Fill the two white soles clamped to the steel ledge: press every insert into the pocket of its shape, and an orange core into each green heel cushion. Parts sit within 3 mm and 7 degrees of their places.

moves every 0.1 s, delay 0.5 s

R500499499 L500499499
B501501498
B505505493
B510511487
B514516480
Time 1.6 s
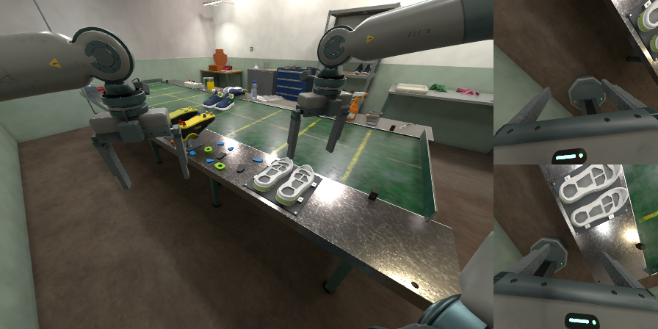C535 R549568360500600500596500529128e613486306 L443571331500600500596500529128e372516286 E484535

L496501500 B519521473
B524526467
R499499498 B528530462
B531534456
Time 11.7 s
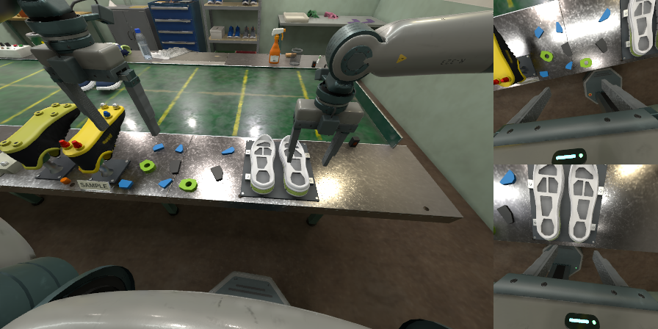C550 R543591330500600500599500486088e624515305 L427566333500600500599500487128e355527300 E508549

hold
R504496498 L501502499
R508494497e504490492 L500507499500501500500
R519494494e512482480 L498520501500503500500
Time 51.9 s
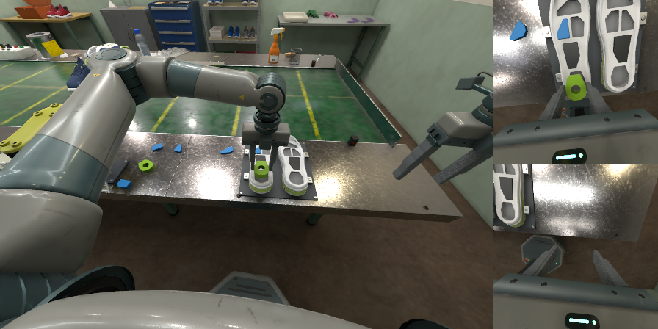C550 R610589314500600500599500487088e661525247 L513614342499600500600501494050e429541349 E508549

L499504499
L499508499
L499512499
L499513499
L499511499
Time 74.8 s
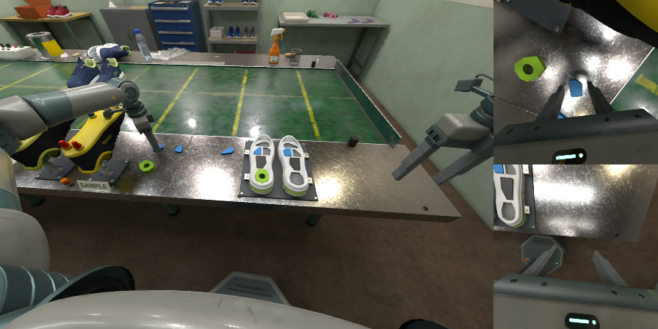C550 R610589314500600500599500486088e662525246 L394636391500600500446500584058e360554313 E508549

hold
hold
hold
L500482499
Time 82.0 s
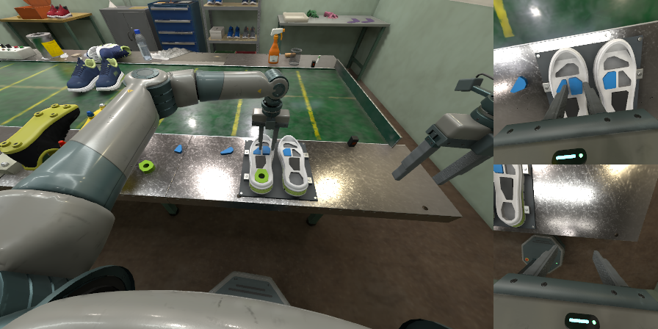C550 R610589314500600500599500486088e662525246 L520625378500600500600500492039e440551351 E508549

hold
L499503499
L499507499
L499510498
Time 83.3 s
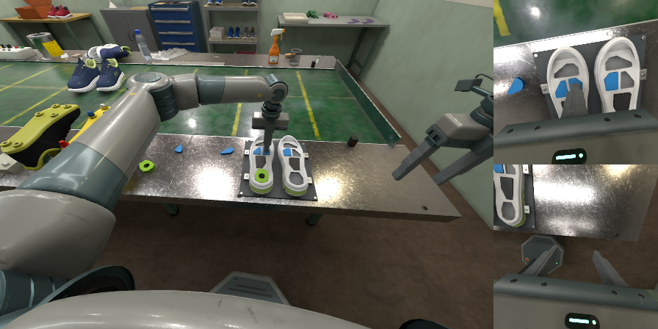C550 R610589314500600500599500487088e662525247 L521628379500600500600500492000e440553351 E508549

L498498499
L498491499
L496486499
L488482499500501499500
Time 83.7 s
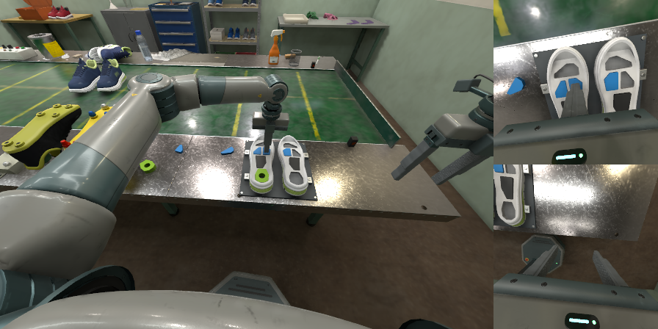C550 R610589315500600500599500486088e662525248 L521628380500600500600500492000e441554352 E508549

L476482499500502499500
L457487502500503500500
L440493505500505500532e449492495
L425498507500506500500e436497491
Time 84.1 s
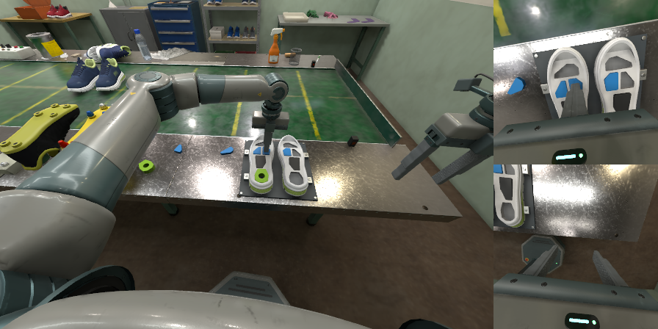C550 R610589314500600500599500486088e661525246 L520626378500600500600500492000e440552350 E508549

L417499507500506500540e429499486
L413499506500506500525e429501482
L412499506500507500500e431500478
L411499506499507500500
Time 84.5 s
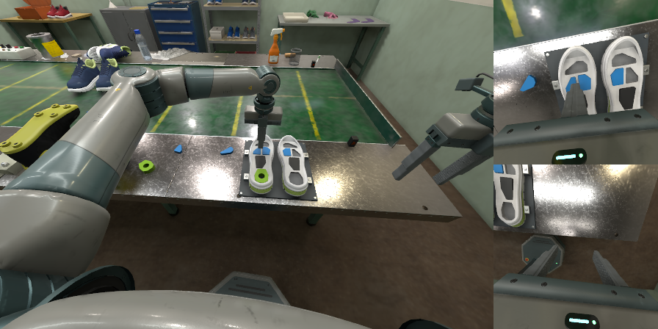C550 R610589314500600500599500487088e661525246 L509622379500600500599500489015e428549350 E508549

L411499507499507501500
L411500507500506501500
L411500507500506501500
L412500506500506500500
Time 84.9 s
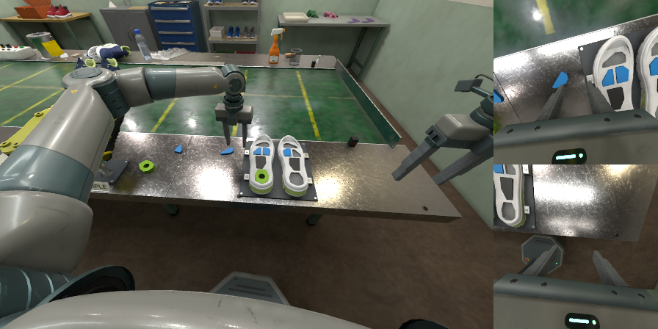C550 R610589314500600500599500487088e662525246 L481622382500600501598500482057e404548344 E508549

L415500506500507500500e455500467
L426505505500506500500
L439509504500505501500
L459512503
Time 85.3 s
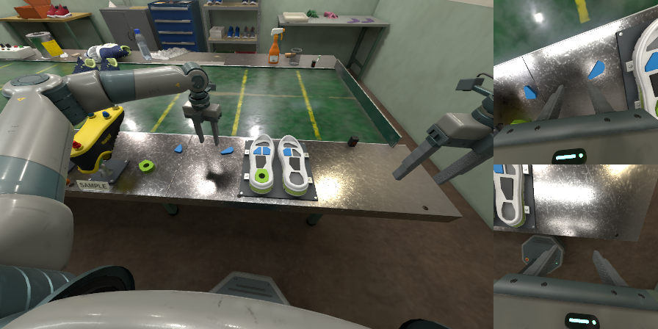C550 R610589314500600500599500486088e662525246 L452622384500600500597500474057e383549334 E508549

L475513502
hold
L495504500
hold
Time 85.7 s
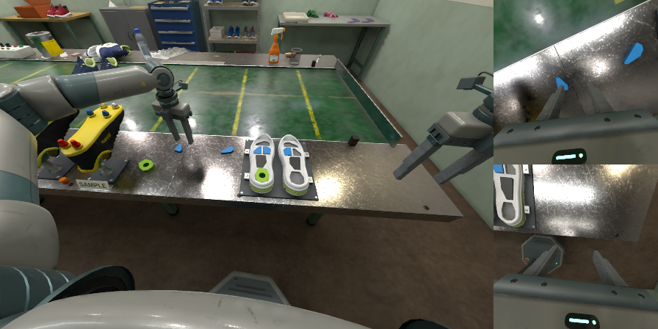C550 R610588314500600500599500486088e662525246 L427622387501600500595499467057e370549323 E508549

hold
hold
hold
hold
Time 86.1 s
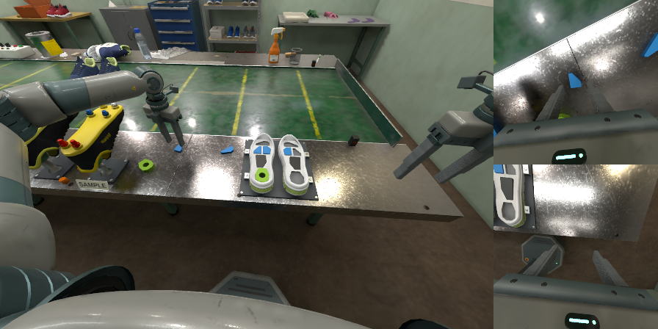C550 R610588314500600500599500486088e662525246 L420625387500600500594500466057e367550321 E508549

L501500499
hold
hold
L501499499
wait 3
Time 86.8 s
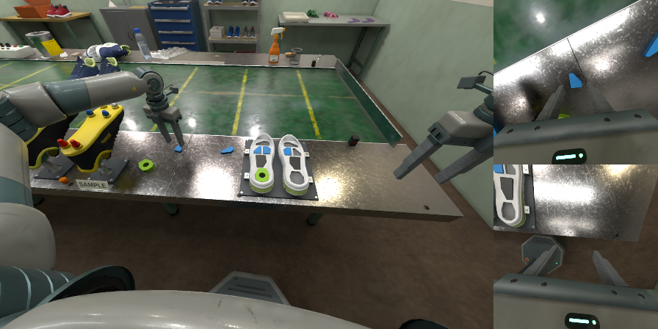C550 R610588314500600500599500486088e662525246 L421626387500600500594500466057e367550321 E508549

L499505499
L499511499
L499519498
L500522499
L500519499
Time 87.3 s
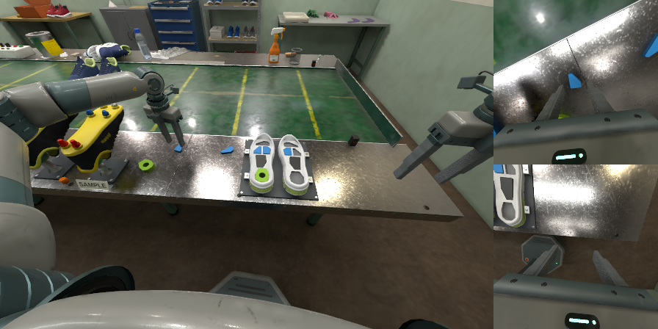C550 R610588314500600500599500486088e662525246 L421626387500600500594500466057e367550321 E508549

L500514499
hold
hold
hold
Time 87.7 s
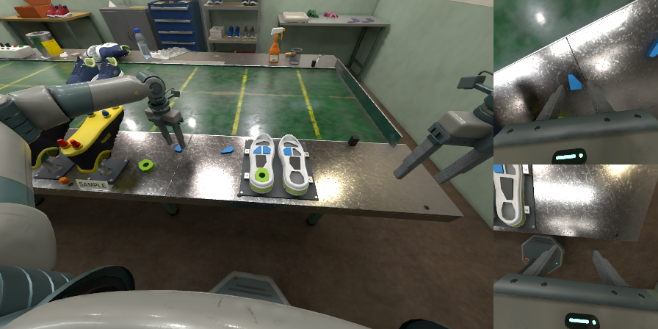C550 R610588314500600500599500486088e662525246 L421631387500600500594500466057e368553321 E508549

L500499499500500500464
hold
hold
hold
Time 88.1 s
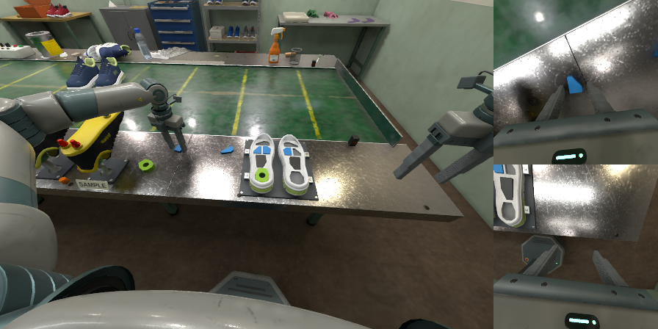C550 R610588314500600500599500486088e662525246 L421635387500600500594500466057e368554322 E508549

hold
hold
L499482499
L500467499
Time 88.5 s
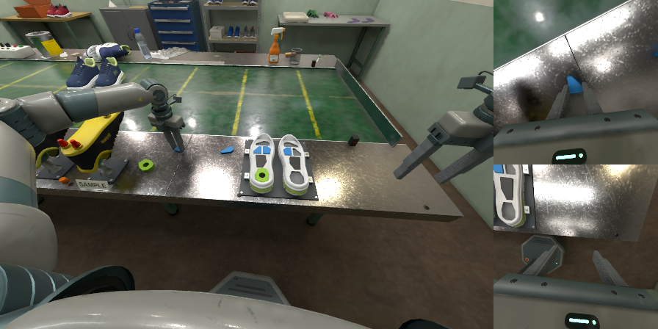C550 R610588314500600500599500486088e662525246 L421635387500600500594500466032e368554322 E508549

L502463499
L508471497
L521474497500499500500
L536473496500498500500
L554477494500497500500e528487523
L569484491500496500500e536489528
L579492490500495500500e544493532
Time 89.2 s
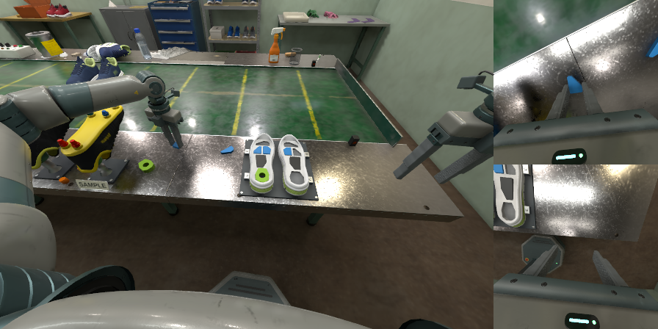C550 R610588314500600500599500487088e662525246 L421626387500600500594500466032e368551321 E508549

L583496489500495500500e551496534
L585498489500495499500e558498535
L586499489500495499500e560498532
L586499490500495499500
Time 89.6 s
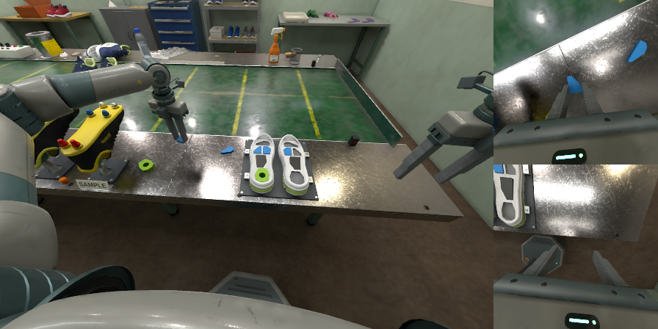C550 R610588314500600500599500487088e662525246 L437618386500600500595500469032e375547327 E508549

L586499490500495499500
L586499489500495499500
L585500489500495499500
L585499489500495499500
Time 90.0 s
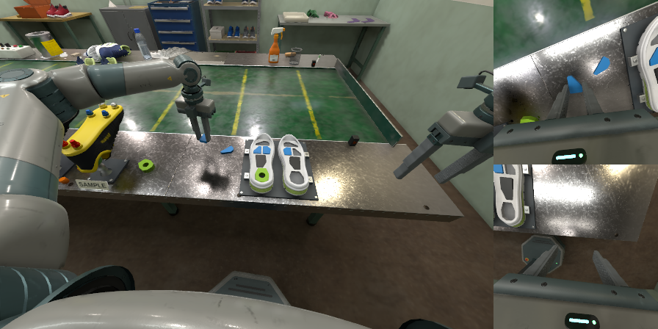C550 R610588314500600500599500487088e662525246 L461617383499600500597501474032e392545339 E508549

L585499490501495499500
L585499490501495500500e582500507
L585499489501495500500e582499501
L584499489501495499500
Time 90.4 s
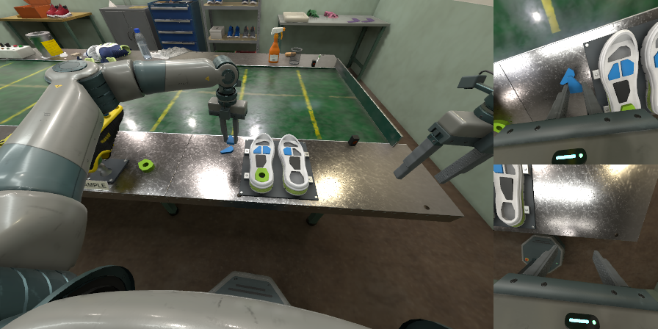C550 R610588314500600500599500486088e662525246 L490617380500600499598500480032e415545347 E508549

L581499490501495499500
L571499491501496499500
L558501492501497499500
L538505494501498499500
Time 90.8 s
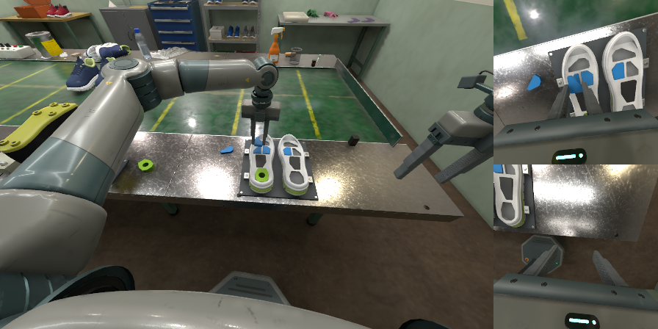C550 R610588314500600500599500487088e662525246 L519617377499600499599501486032e442545350 E508549

L522507497
L509506498500499499500
hold
hold
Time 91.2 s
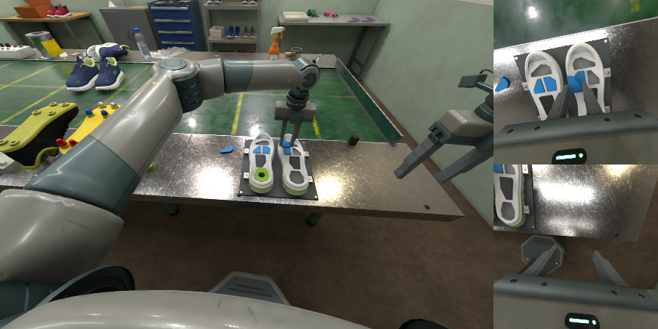C550 R610588314500600500599500486088e661524246 L545617375499600499600501491032e466545347 E508549

hold
hold
hold
hold
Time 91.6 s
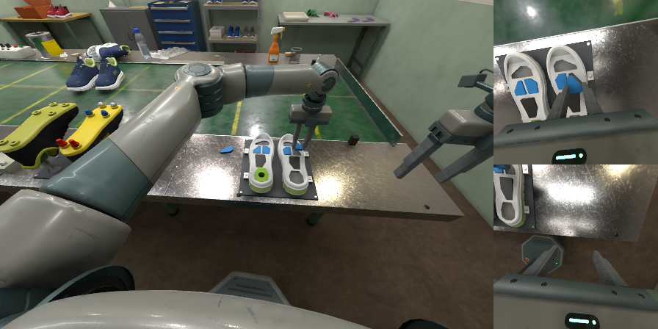C550 R610587314500600500599500487088e661524247 L553619374500600500600500493032e472547346 E508549

L497498500
hold
L498498499
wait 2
L499504499
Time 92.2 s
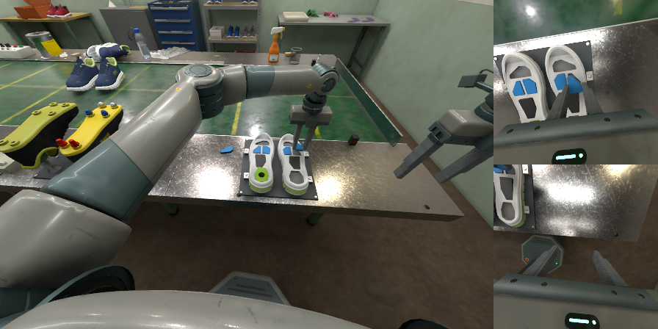C550 R610587314500600500599500486088e661524246 L553619374500600500600500493032e472547346 E508549

L498508499
L498512499500501500500
L498513499
L499511499
L499509499
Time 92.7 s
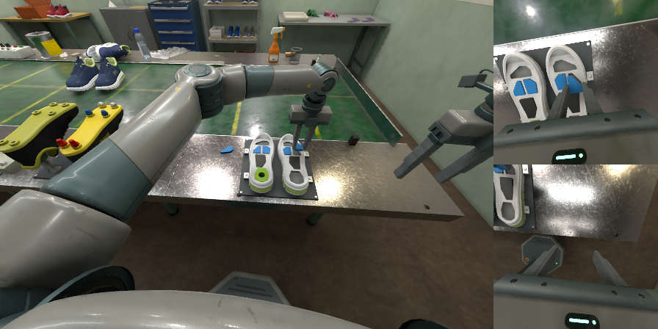C550 R610587314500600500599500487088e661524246 L553619374500600500600500493032e472547346 E508549

L499507499
L499506499
L499504499
hold
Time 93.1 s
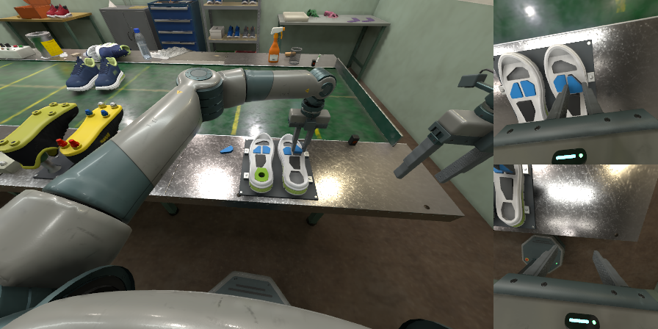C550 R610587314500600500599500486088e661524246 L553623374500600500600500492032e472550346 E508549

hold
L499500499500500500510
L499500499500500500507
hold
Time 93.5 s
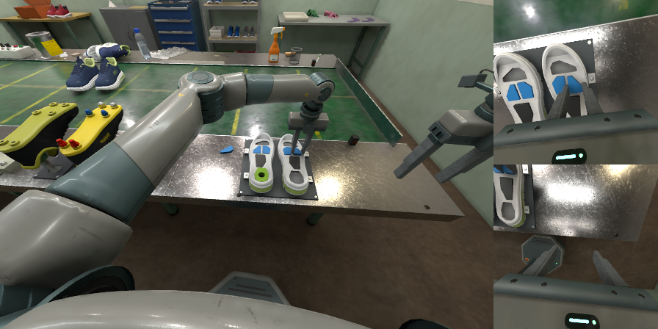C550 R610587314500600500599500487088e661524246 L553626374500600500600500492032e472551346 E508549

hold
L499498499
L499493499
L499488499
L497488502
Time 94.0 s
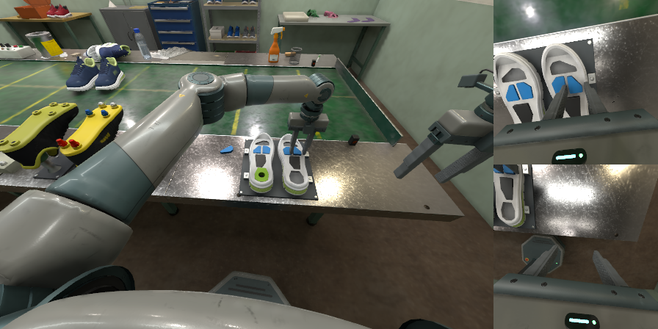C550 R610587314500600500599500486088e661524246 L553626374500600500600500492039e472551346 E508549

L497492504
hold
hold
L498499500
L498499499500500500461
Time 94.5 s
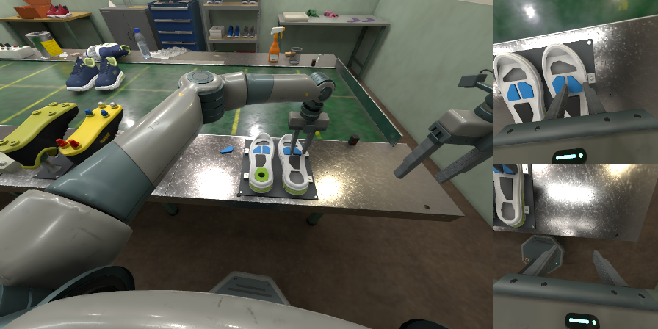C550 R610587314500600500599500486088e661524246 L553624374500600500600500492039e472550346 E508549

hold
hold
hold
L499500499
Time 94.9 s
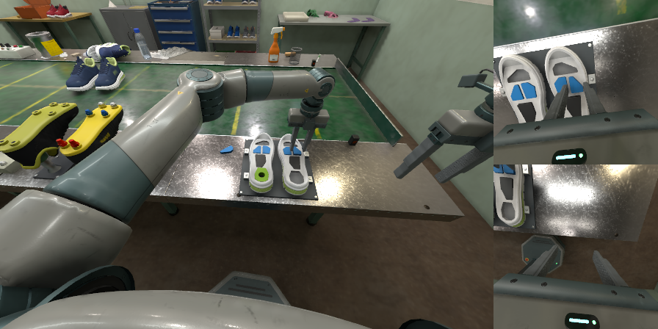C550 R610587314500600500599500487088e661524246 L552623375500600500600500492039e472549346 E508549

L499503499
L499507499
L499510499
L499511499
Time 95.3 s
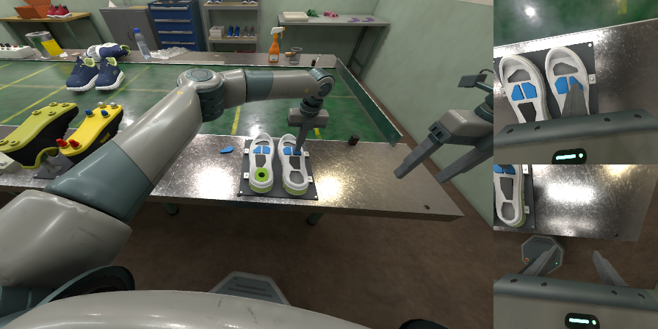C550 R610587314500600500599500487088e661524246 L552623375500600500600500492000e472549346 E508549

L499512499
L499514499
L499516499
L499520499500500500500
L499521499
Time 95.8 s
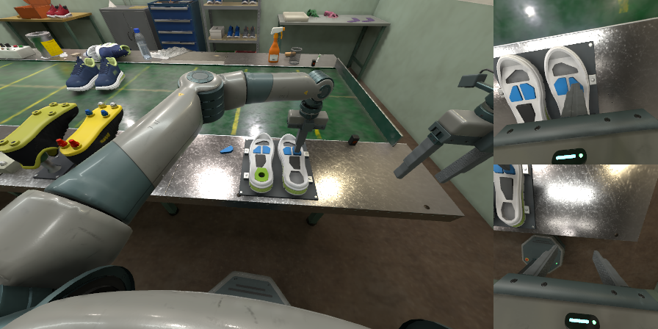C550 R610587314500600500599500486088e661524246 L552625375500600500600500492000e472551346 E508549

hold
hold
L499509499
L498497499
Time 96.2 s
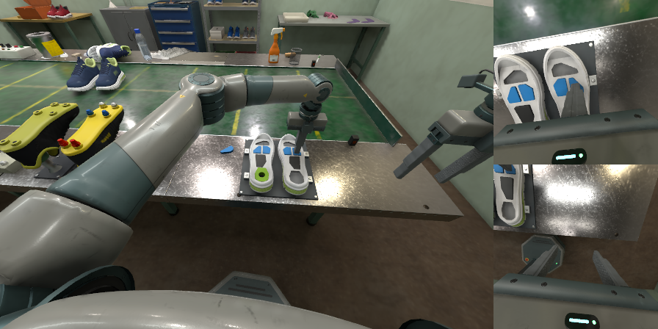C550 R610587314500600500599500486088e662525248 L553626376500600500600500492000e473552347 E508549

L496491499500499500500
L491486498500496500500
L478479496500491500500
L463476495500484500500
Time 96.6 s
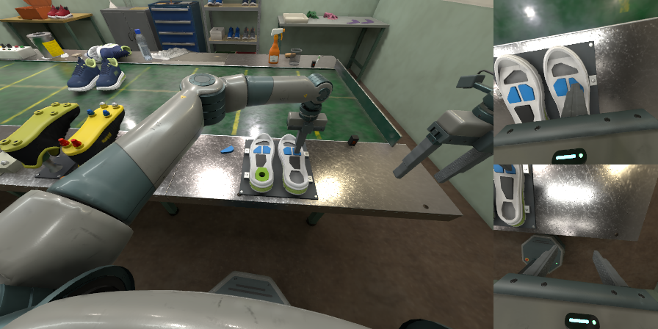C550 R610588315500600500599500486088e662525248 L553626377500600500600500492000e473552347 E508549

L444482494500476500500
L430490494500469500529
L420496494500464500500
L416498493500462500533
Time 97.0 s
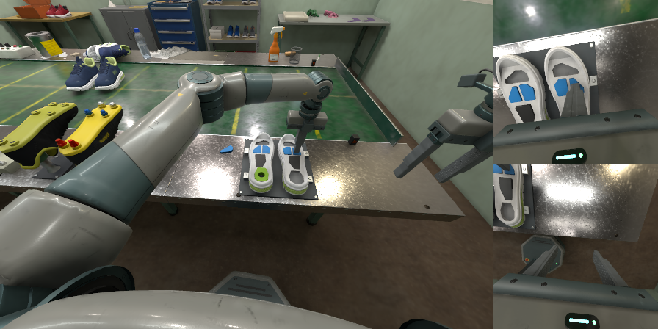C550 R610588314500600500599500487088e661524246 L551624375500600500600500495000e469549346 E508549

L414499492499461500500e417493497
L414499491499461500520
L414499491499461500500
L413500491499461500520
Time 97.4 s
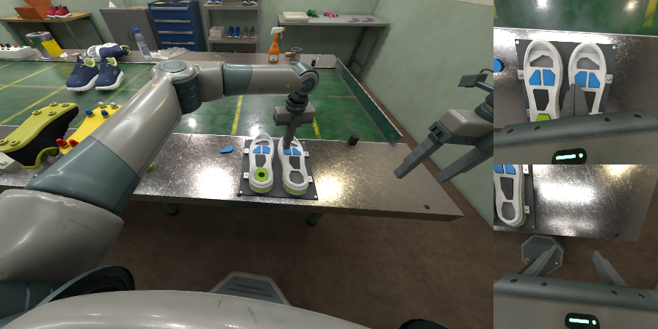C550 R610587314500600500599500487088e661524247 L533619374500600501597500522028e447545350 E508549

L413500492499460500500
L413500492499460500500
L413500492499461501500
L414500492499461501500e432499464
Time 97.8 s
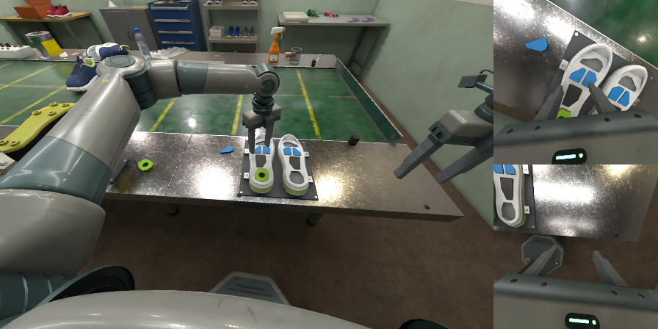C550 R610588314500600500599500486088e662525246 L505619371500600501578499562068e419543348 E508549

L414500492499461501500
L415499492500461500500
L414499491500461500500
L414500491500461500500
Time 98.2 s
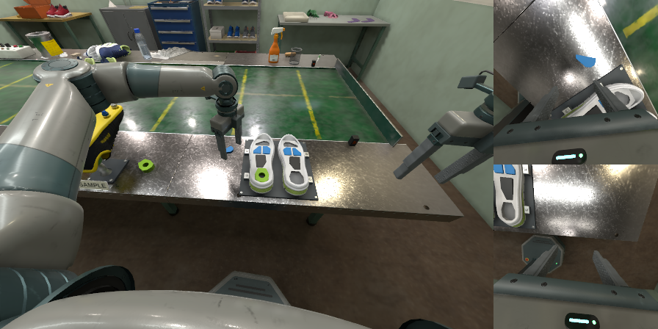C550 R610588314500600500599500486088e662525246 L477619369501600501543499590088e393544339 E508549

L414500492499462501500e448504448
L415499492499462501500e455504449
L416499493499462501500e459503448
L419501492500463501500
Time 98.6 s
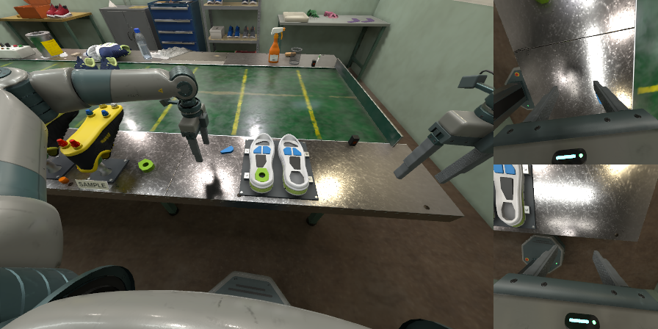C550 R610588314500600500599500486088e662525246 L449619367501600500499500600088e371544324 E508549

L429505493500467501500
L442510494500473501500
L461513495500482500500
L477512497500490500500
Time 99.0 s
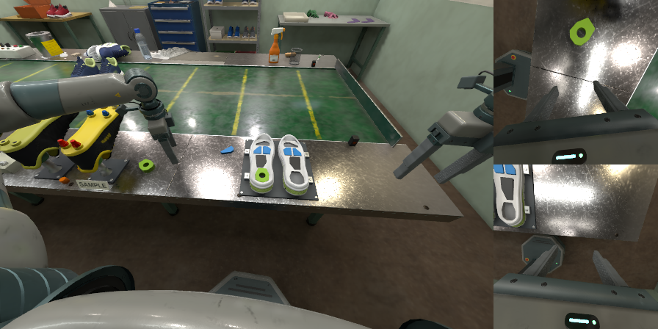C550 R610588314500600500599500487088e662525247 L421619364500600500456500590088e354546306 E508549

L489508498500495501500
hold
hold
hold
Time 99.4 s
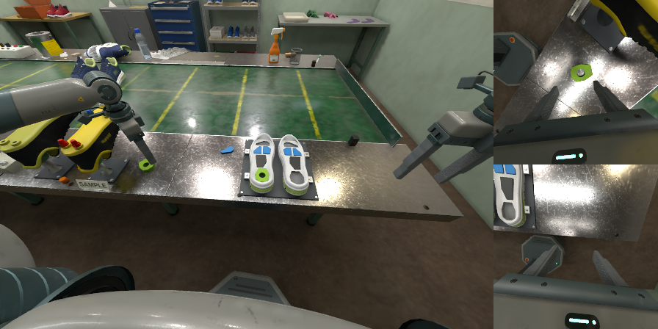C550 R610588314500600500599500486088e662525247 L398621362500600500427500568088e347549293 E508549

hold
hold
hold
L502499500
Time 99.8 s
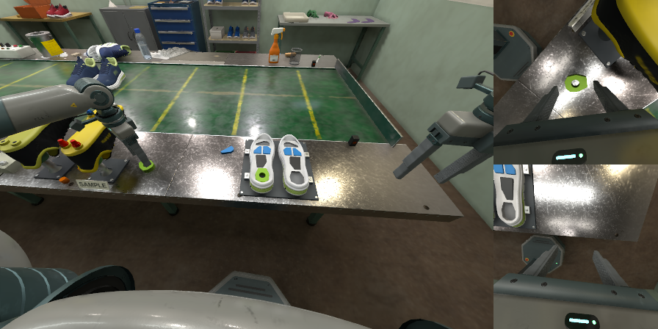C550 R610588314500600500599500486088e662525247 L394624362500600500422500563088e346550292 E508549

hold
hold
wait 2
L500505499
L500512499
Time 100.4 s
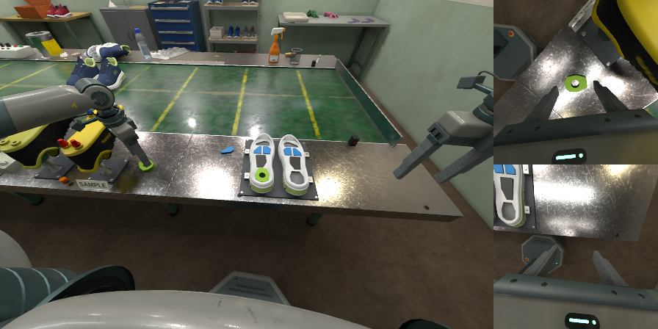C550 R610588314500600500599500486088e662525247 L394624362500600500422500563088e346550292 E508549

L500519499
L499522499
L499519499
L500513499
L500507499
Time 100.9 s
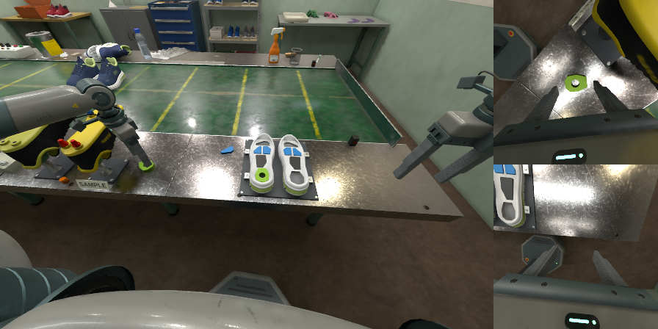C550 R610588314500600500599500486088e662525247 L394626362500600500422500563088e346550293 E508549

hold
hold
L500499499501500500464
hold
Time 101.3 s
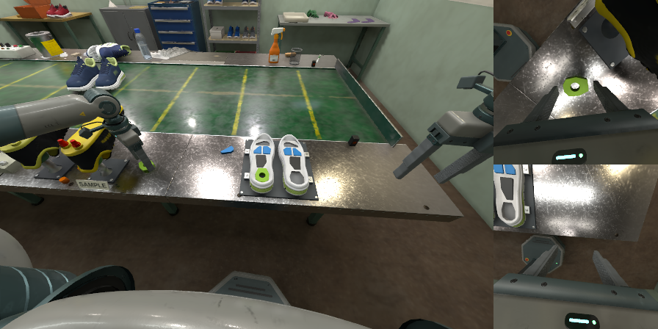C550 R610588314500600500599500486088e662525247 L394632362500600499422500563088e346552293 E508549

hold
hold
hold
hold
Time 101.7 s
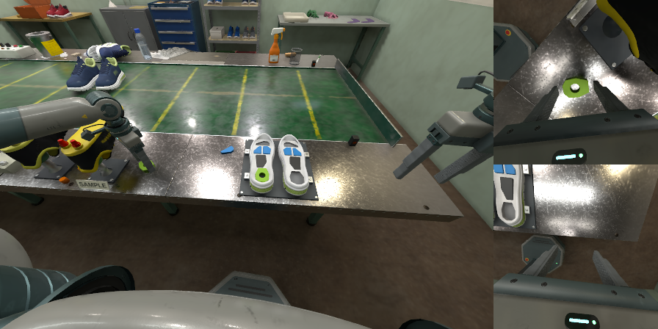C550 R610588314500600500599500486088e662525247 L394633362500600500422500563077e346552293 E508549

L500485499
L501472499
L503469499500501500500
L508474497e502490503
L520472496499504500500
L534466494499506500500
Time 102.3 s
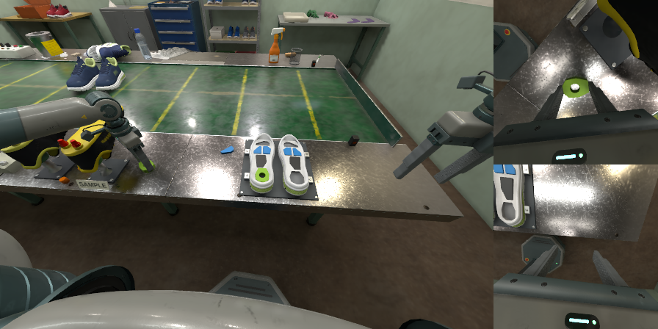C550 R610588314500600500599500486088e662525247 L394633362500600500422500563063e346552292 E508549

L551465491500509500500
L565468489500512500500
L574479487500514500500e528486541
L579488487500515500500e535486547
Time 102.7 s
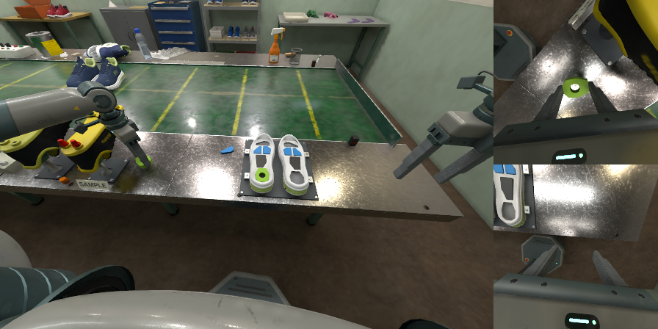C550 R610588314500600500599500486088e662525247 L395624362500600500423500563063e346549293 E508549

L581495487499515499500e538488548
L581498487499514499500e544490550
L581499487500514499500e549491550
L581500486500515499500
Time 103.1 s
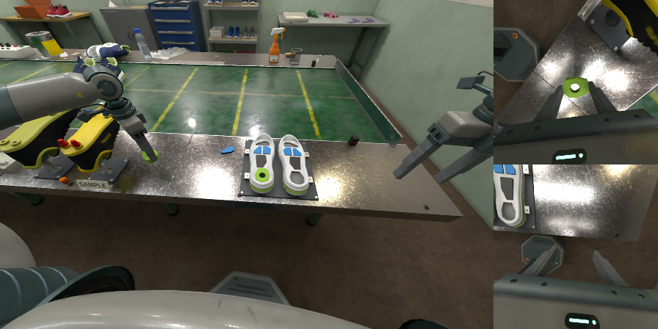C550 R610588314500600500599500486088e662525247 L412613360500600501430499571063e352545303 E508549

L581500486500515499500
L581500486500515499500
L581499486500515499500e570494543
L580499486500514499500e574495539
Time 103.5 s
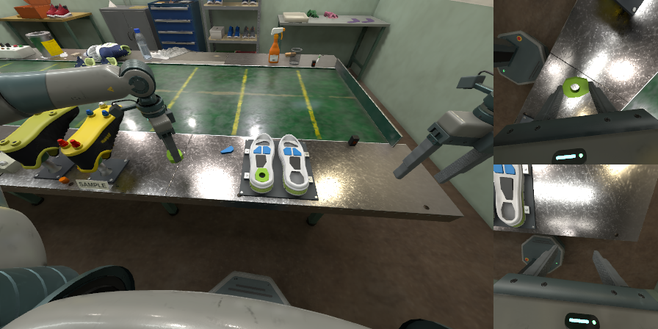C550 R610588314500600500599500486088e662525247 L439612356499600500443500582063e366540319 E508549

L580499486500514499500e575494534
L580499487500515499500
L580499487500515499500
L580499487500515499500
